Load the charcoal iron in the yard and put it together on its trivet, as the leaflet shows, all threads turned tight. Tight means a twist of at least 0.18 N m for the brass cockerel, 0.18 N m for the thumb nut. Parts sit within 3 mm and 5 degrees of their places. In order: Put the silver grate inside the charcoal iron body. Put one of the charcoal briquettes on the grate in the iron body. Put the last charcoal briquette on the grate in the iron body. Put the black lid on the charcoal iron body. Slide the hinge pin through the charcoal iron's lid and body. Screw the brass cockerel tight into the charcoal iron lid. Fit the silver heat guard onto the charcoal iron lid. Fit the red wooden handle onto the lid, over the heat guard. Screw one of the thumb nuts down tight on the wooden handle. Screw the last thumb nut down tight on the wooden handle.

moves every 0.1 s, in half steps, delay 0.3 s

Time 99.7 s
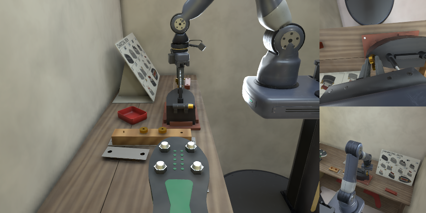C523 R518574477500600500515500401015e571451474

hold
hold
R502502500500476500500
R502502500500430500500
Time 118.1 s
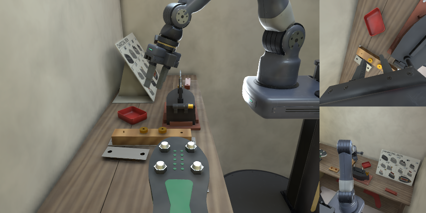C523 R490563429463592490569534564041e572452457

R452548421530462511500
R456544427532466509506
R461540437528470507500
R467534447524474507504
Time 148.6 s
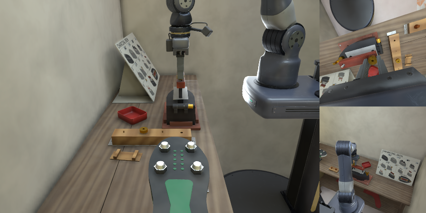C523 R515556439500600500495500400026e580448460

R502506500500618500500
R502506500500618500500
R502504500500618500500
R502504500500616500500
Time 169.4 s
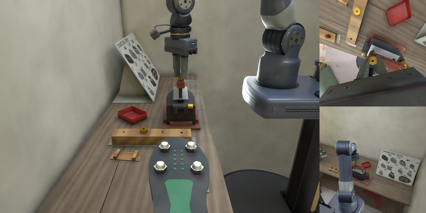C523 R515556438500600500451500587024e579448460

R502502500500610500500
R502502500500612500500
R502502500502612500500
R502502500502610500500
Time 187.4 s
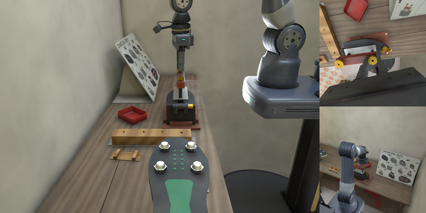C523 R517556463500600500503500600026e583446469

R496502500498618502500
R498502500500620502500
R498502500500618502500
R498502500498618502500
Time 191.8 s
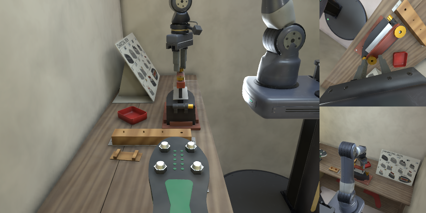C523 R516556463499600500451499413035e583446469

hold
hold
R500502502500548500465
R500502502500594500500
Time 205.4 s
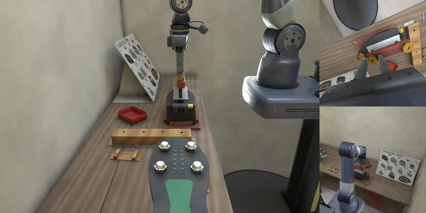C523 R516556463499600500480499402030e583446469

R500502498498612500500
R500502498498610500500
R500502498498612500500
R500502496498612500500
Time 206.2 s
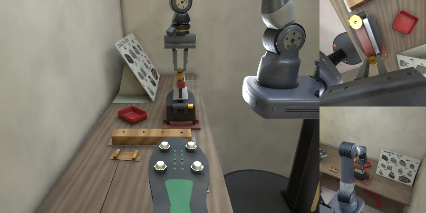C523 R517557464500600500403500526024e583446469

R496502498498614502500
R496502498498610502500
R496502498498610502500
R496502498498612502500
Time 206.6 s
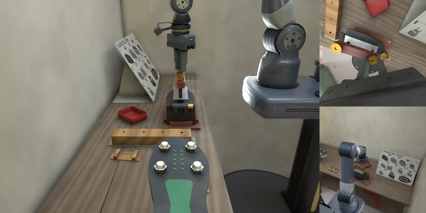C523 R517557464500600500455500589024e583446469

R496502500498614502500
R496502500498612502500
R496502500498612502500
R496502500498612502500
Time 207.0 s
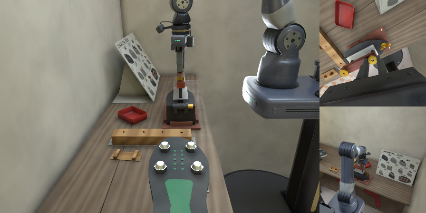C523 R517557463500600500525500597024e583446469

R496502500500612502500
R498502502500614502500
R498502502500612502500
R498502502500612502500
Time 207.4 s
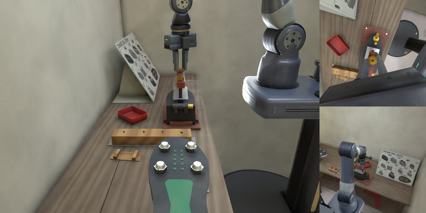C523 R517557463500600499593500537024e583446469

R498502502500612502500
R500502502500610502500
R500502502500612500500
R500502502500602500500
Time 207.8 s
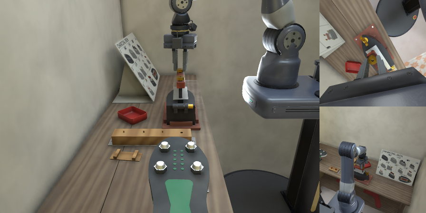C523 R517557463500600500589500455024e583446469

R500502500500566500500
hold
hold
hold
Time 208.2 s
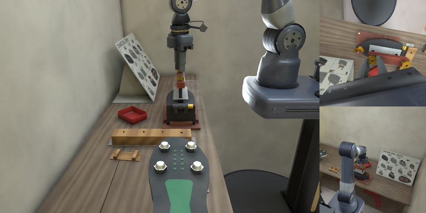C523 R516557463499600500532500405024e583446469

hold
R500502500500454500511
R500502500500406500500
R502502500500390500500
R502502500500386500500
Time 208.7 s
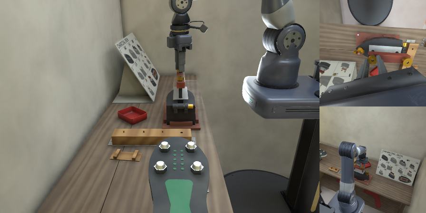C523 R516557463499600500528500404024e583446469

R500502502500388502500
R500502502500388502500
R500502500500386500500
R500502500502388500500
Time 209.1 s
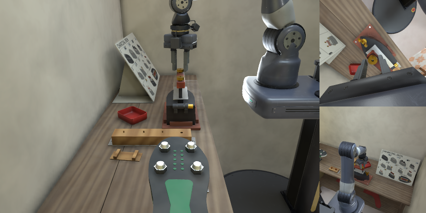C523 R517557463500600500587500451035e583446469

R500502500502390500500
R502500500500388500500
R502500500500386500500
R500502502500388500500
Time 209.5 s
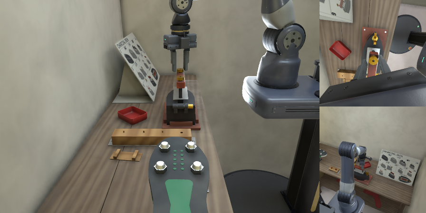C523 R516557463499600500591501542035e583446469

R500502502502386500500
R500502500502390500500
R502502500500386500500
R500502500500388500500
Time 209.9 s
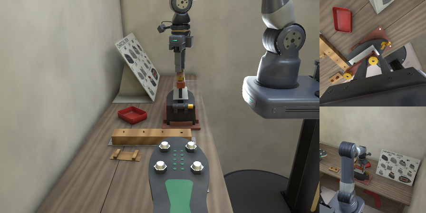C523 R516557463499600499528501596035e583446469

R500502500500386500500
R500502500502388500500
R502502502502388500500
R502502500500396500500
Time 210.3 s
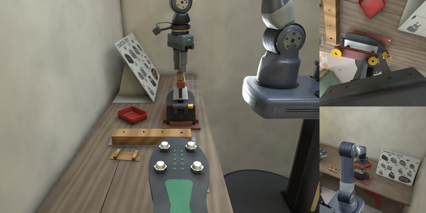C523 R516557463499600499447500585035e583446469

R500502500500434500500
hold
hold
hold
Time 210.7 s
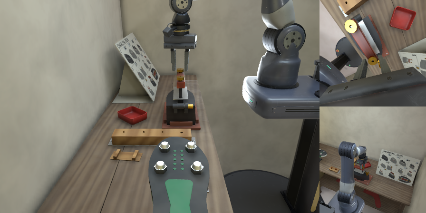C523 R517557463499600500404500528035e583446469

R500502502500548500465
R500502502498596500500
R502502500498612500500
R500502500500612500500
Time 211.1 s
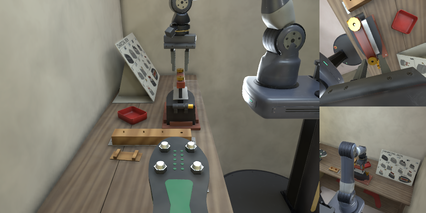C523 R516557463499600500403499523035e583446469

R500502500500614500500
R500502500500614500500
R500502500500616500500
R500502500500616500500
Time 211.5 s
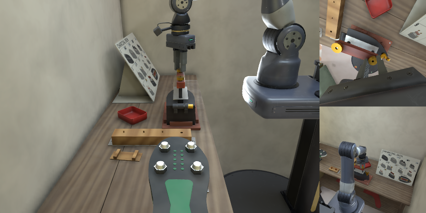C523 R517557463499600499451500587024e583446469

R500502500498612500500
R500502498498612500500
R500502498498614500500
R500502498498612502500
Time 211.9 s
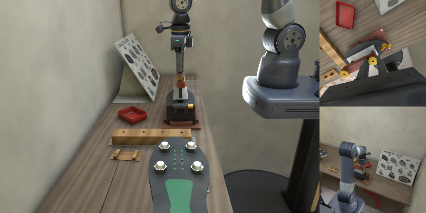C523 R517557463500600500535500594024e583446469

R500502498498584502500
R500502498498560502500
R498502498498546500500
R498502498498544500500
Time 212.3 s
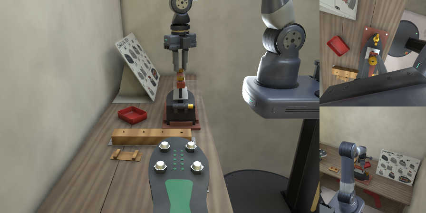C523 R517557464500600500589500546024e583446469

R498502498500544502500
R498502498500544502500
R498502498498544502500
R498502498498544502500
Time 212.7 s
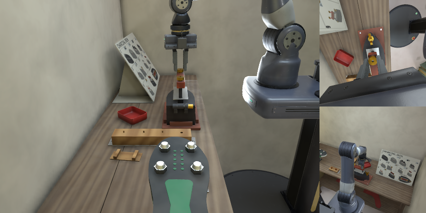C523 R517557464500600500600500504024e583446469

R498502498498534500500
R500502500500484500500
hold
hold
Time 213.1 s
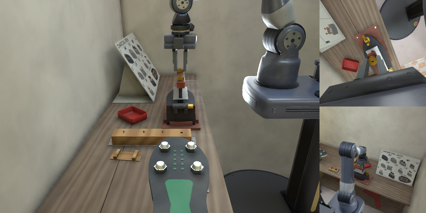C523 R517557464499600500597501474025e583446469

hold
hold
R500502502500498500512
hold
hold
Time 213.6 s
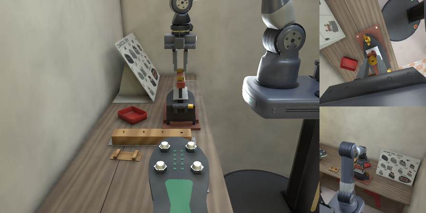C523 R517557463499600500598501482024e583446469

hold
hold
hold
R502490500
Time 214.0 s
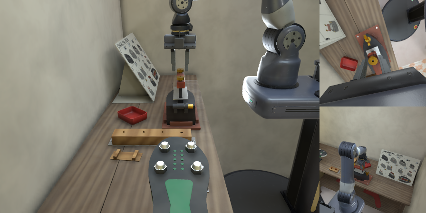C523 R517557464499600500599501483036e583446469

R502474500500500502505
R512454498500500508500
R526442499498500516513
R536446499495500526500
R542460497495500530506
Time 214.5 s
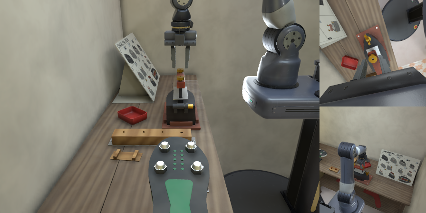C523 R517554464499600500599501483036e585446469

R542470497497500528500
R534476499497500524504
R528480499498500520500
R522486498498500516500
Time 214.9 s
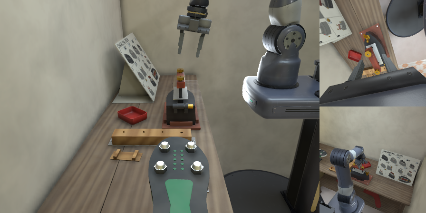C523 R525542463479598497596520483055e606441471

R514490500498500510500
R506496500500500504500
R502500500500500502500
hold
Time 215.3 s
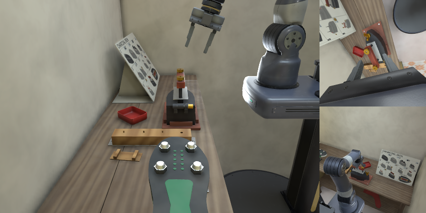C523 R531538462466594496593533483059e623442473

hold
hold
hold
hold
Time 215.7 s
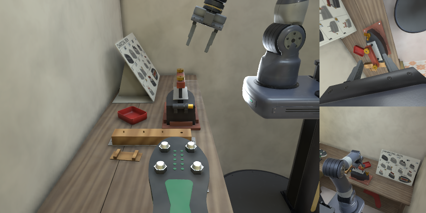C523 R531537462464593496592535482059e626442473

hold
hold
hold
hold
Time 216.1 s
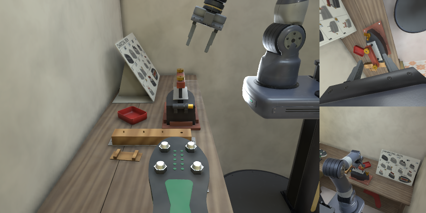C523 R531537462464593496592535482059e626442473

hold
hold
hold
hold
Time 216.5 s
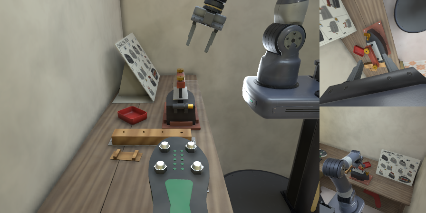C523 R531537462464593496592535482059e626442473

done
